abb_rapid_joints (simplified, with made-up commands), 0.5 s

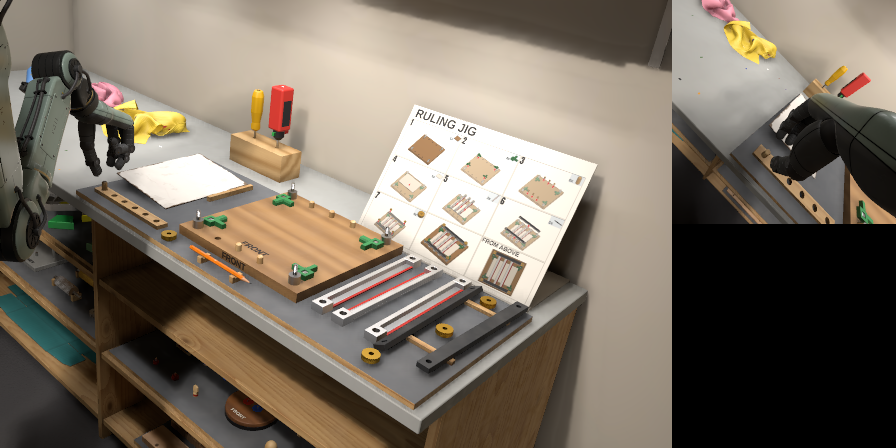R joints -43 3 124 -18 -91 22, 469 290 844, 5 1 -100, 97 24 5, 32, tips 20 31 149, 31 81 150, 8 82 150, -14 49 80. Torso joints 577. Base. Camera -309 -937 1406, 72 55 -42, 64 -76 12
MoveAbsJ [-42.5,3.4,124.4,-18.3,-91.3,22.2], v10, fine, tool0;
g_MoveTo 31.7;
Set_thumb [19.6,30.9,148.7];
Set_index [30.5,81.4,150.4];
Set_middle [7.8,82.0,150.1];
Set_ring [-13.8,48.7,79.8];
Set_torso [577.4];
Set_base [0.0,0.0,0.0];

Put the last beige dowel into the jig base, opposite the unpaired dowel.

MoveAbsJ [-43.3,1.9,120.9,-18.4,-86.9,24.4], v60, fine, tool0;
g_MoveTo 19.4;
Set_thumb [19.6,36.9,148.7];
Set_index [30.5,74.4,150.4];
Set_middle [7.8,77.0,150.1];
Set_ring [-13.8,48.7,79.9];
